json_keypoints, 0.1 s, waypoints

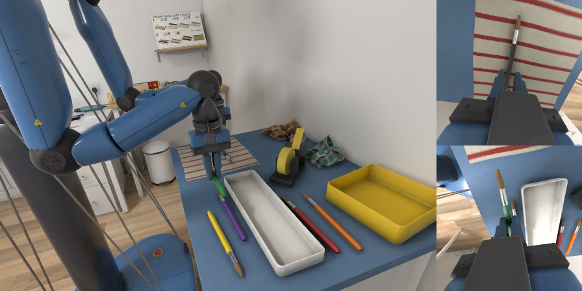R 355 -195 86, 0 0 -100, 100 4 0, 12. L 447 92 52, 1 -17 -98, -100 -4 0, 22. Base. Camera 275 -688 397, 18 89 -42, 97 -24 -10
{"right": {"points": [355.1, -194.3, 206.0, 338.5, -195.3, 86.1, 370.8, -193.9, 86.0]}, "left": {"points": [445.6, 113.2, 170.2, 425.4, 91.5, 52.1, 467.6, 93.1, 52.1]}, "base": [0.0, 0.0, 0.000]}

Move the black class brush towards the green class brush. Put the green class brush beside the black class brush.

{"right": {"points": [362.4, -161.4, 206.0, 348.7, -161.6, 86.1, 375.7, -160.2, 86.0]}, "left": {"points": [441.4, 130.1, 175.1, 419.1, 108.1, 56.9, 465.4, 110.3, 56.9]}, "base": [-0.4, 0.6, 0.000]}
